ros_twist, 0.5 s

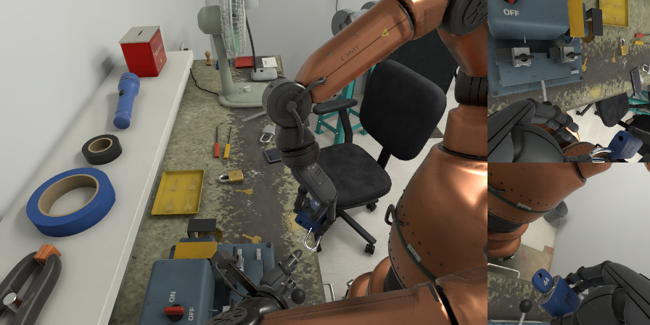R 462 92 304, 26 -1 -96, -78 58 -22, 38, tips 7 24 106, 21 74 107, 2 76 110, -8 34 56. L 500 187 294, -62 -78 -6, -29 16 94, 28, tips 13 -19 104, 19 -60 105, 5 -60 105, -8 -34 55. Camera 546 473 768, 5 -75 -66, -100 -1 -7

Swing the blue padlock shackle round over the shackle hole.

right_twist: {linear: {x: 0.000, y: 0.000, z: 0.001}, angular: {x: 0.00, y: 0.00, z: 0.00}}
right_gripper: {position: 0.024}
right_thumb: {thumb_x: 0.000, thumb_y: 0.000, thumb_z: 0.000}
right_index: {index_x: 0.000, index_y: 0.000, index_z: 0.000}
right_middle: {middle_x: 0.000, middle_y: 0.000, middle_z: 0.000}
right_ring: {ring_x: 0.000, ring_y: 0.000, ring_z: 0.000}
left_twist: {linear: {x: -0.043, y: -0.039, z: -0.005}, angular: {x: -0.04, y: -0.11, z: 0.05}}
left_gripper: {position: 0.028}
left_thumb: {thumb_x: 0.000, thumb_y: 0.000, thumb_z: 0.000}
left_index: {index_x: 0.000, index_y: 0.000, index_z: 0.000}
left_middle: {middle_x: 0.000, middle_y: 0.000, middle_z: 0.000}
left_ring: {ring_x: 0.000, ring_y: 0.000, ring_z: 0.000}
